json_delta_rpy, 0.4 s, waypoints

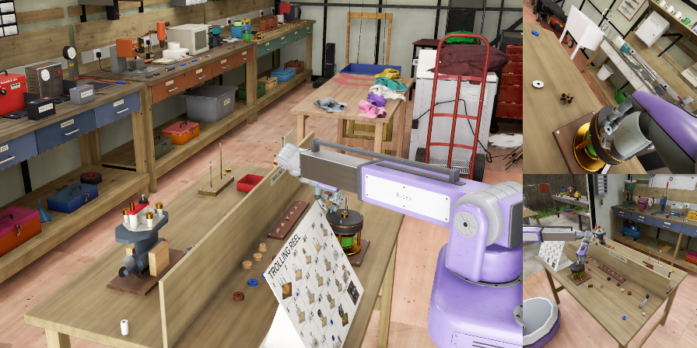R 509 -466 143, -15 -3 -99, -89 -42 15, 10, tips 15 35 121, 24 61 123, 5 60 123, -8 29 65, -17 31 57. Base. Camera 124 1181 907, 33 -87 -36, -94 -35 0

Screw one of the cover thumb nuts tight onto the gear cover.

{"arm": {"position": {"x": -0.6, "y": 0.9, "z": 0.4}, "rotation": {"roll": 7.3, "pitch": -1.7, "yaw": 49.5}, "grip": 0.17, "thumb": {"thumb_x": 0.5, "thumb_y": -4.1, "thumb_z": 0.1}, "index": {"index_x": 0.0, "index_y": 3.1, "index_z": 1.0}, "middle": {"middle_x": 0.0, "middle_y": 3.8, "middle_z": 0.0}, "ring": {"ring_x": 0.1, "ring_y": 0.0, "ring_z": -1.5}, "little": {"little_x": 0.5, "little_y": 0.1, "little_z": 0.5}}, "base": {"forward": 0.0, "left": 0.1, "turn_left": 0.0}}
